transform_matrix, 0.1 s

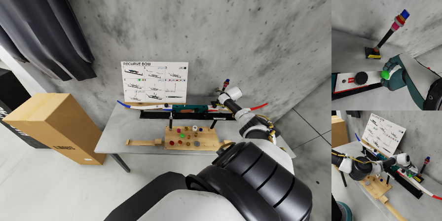R 312 -792 136, 0 -2 -100, 33 -94 2, 24, tips 15 27 124, 24 66 125, 6 66 125, -10 42 57, -22 41 51. Base. Head -34 47. Camera 56 -52 756, 56 -38 -73, -57 -82 0
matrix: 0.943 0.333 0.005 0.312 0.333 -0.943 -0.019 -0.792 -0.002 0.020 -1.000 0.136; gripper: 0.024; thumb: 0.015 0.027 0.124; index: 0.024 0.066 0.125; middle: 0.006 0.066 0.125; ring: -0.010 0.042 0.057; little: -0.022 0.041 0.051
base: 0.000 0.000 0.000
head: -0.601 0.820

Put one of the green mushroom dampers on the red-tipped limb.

matrix: 0.943 0.332 0.004 0.312 0.332 -0.943 -0.018 -0.792 -0.002 0.019 -1.000 0.135; gripper: 0.031; thumb: 0.015 0.023 0.124; index: 0.024 0.070 0.125; middle: 0.006 0.071 0.125; ring: -0.010 0.042 0.056; little: -0.021 0.040 0.052
